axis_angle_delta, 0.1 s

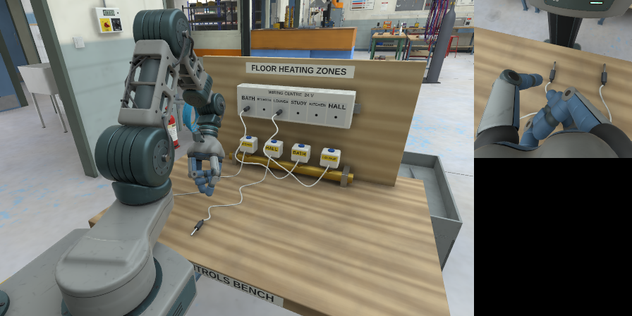R 423 29 81, -61 -13 -78, 41 79 -45, 16, tips 0 -39 157, -23 0 96, 0 -4 148, 16 0 127. Base. Camera -157 -320 516, 83 34 -45, 37 -93 -3

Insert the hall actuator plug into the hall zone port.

position: -1.4 0.2 -2.6; rotation: 0.66 0.32 0.68 7.3; gripper: 0.1; index: -0.1 0.0 0.2; middle: 0.0 -0.7 -0.5; ring: 0.2 0.0 -0.2
base: 0.0 0.0 0.0
